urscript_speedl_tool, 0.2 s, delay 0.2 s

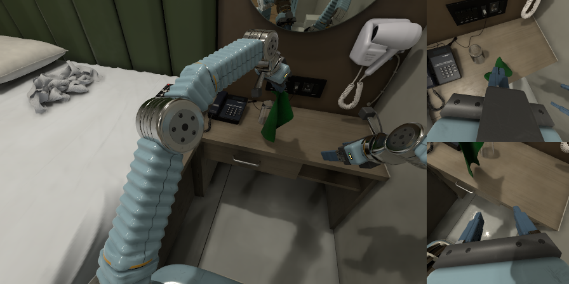R 372 434 425, -8 74 66, 93 -17 31, 66. L 230 332 634, 51 74 43, 65 0 -76, 2. Camera 592, 0 68 73, 100 0 0

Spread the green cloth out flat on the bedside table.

speedl(in_tool([0.000, 0.000, 0.000, 0.00, 0.00, 0.00]), a=5) # right
rq_move(76) # right
speedl(in_tool([0.000, 0.000, 0.000, 0.00, 0.00, 0.00]), a=5) # left
rq_move(255) # left
